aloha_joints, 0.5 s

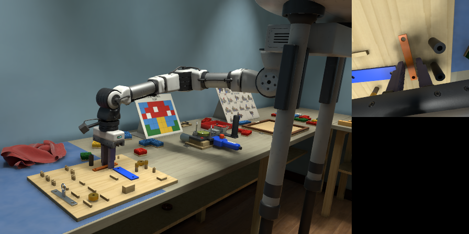R joints -8 86 -99 90 -94 81 1, 571 440 25, -1 0 -100, 99 12 -1, 24. Torso joints 617. Base. Camera -254 925 397, 71 -68 -20, -68 -73 7
[-0.138, 1.500, -1.727, 1.572, -1.636, 1.416, 0.025, 0.21, 0.617, 0.000, 0.000, 0.000]

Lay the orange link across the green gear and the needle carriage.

[-0.137, 1.500, -1.727, 1.573, -1.636, 1.416, 0.026, 0.00, 0.617, 0.000, 0.000, 0.000]
